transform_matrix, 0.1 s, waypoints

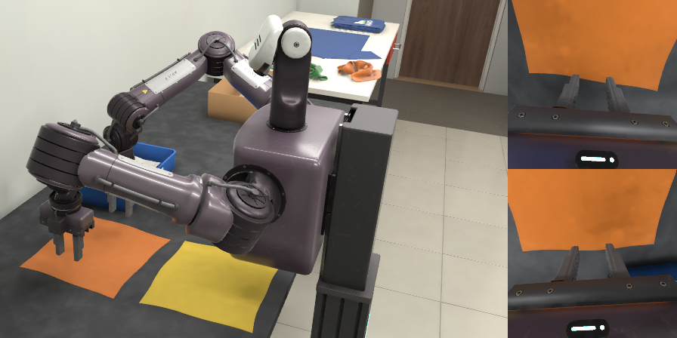R 500 -104 67, 5 1 -100, 100 -4 4, 38. L 513 107 68, 5 -1 -100, -100 4 -5, 38. Base. Camera -170 1008 845, 24 -86 -45, -95 -30 6
right matrix: 0.034 0.998 0.045 0.500 0.999 -0.035 0.014 -0.104 0.016 0.045 -0.999 0.067; gripper: 0.038
left matrix: -0.041 -0.998 0.051 0.513 -0.999 0.040 -0.014 0.107 0.012 -0.051 -0.999 0.068; gripper: 0.038
base: 0.000 0.000 0.000

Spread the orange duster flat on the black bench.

right matrix: 0.037 0.998 0.043 0.497 0.999 -0.037 0.012 -0.111 0.013 0.042 -0.999 0.027
left matrix: -0.043 -0.998 0.046 0.512 -0.999 0.042 -0.012 0.112 0.010 -0.047 -0.999 0.028
base: 0.000 0.001 0.000
